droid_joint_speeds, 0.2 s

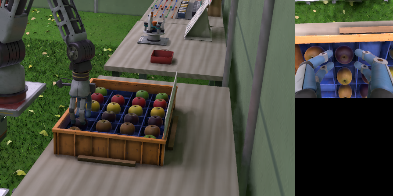R joints 28 21 128 0 31 -118, 662 -198 90, 1 0 -100, 0 100 0, 55, tips 18 -35 146, 18 35 146, -18 36 146, -18 -36 147. Torso joints 378. Base. Camera 1075 -1788 797, -10 93 -35, 99 13 6

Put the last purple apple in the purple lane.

[0.00, 0.13, 0.03, 0.00, -0.16, 0.00, 0.62, 0.001, 0.011, 0.000, 0.000, -0.014, 0.000, 0.000, -0.012, 0.000, 0.000, 0.014, 0.000, 0.000, 0.000, 0.000, 0.00]
